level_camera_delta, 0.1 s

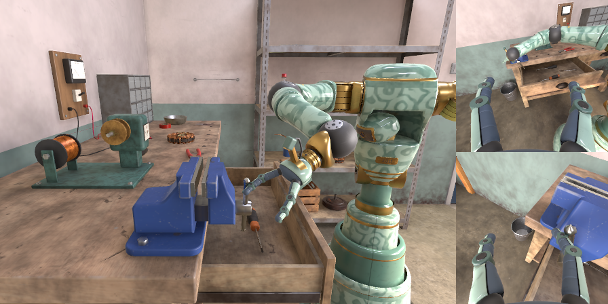R 53 186 390, -80 48 -36, -50 -19 84, 68, tips 0 -49 96, 0 29 102. L 524 10 511, -97 20 13, 17 17 97, 83, tips 0 50 96, 0 -49 97. Camera 1162, 0 27 96, 100 0 0

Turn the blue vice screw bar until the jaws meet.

R497500554501500500516i500521495 L501500500500500500500
